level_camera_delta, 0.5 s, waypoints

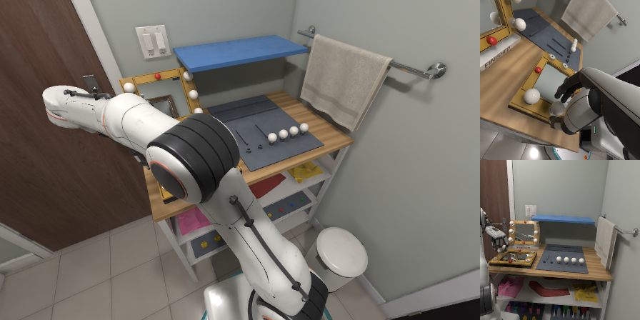R -286 497 487, 1 100 -1, 93 0 37, 49, tips 22 31 177, 34 102 178, 9 101 178, -14 57 89, -31 55 83. Base. Head -20 45. Camera 584, 0 71 71, 100 0 0

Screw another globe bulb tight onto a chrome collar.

R501499498500400500499t500500500i500500500m500500500r500500503l500500502 B500500500 E500500
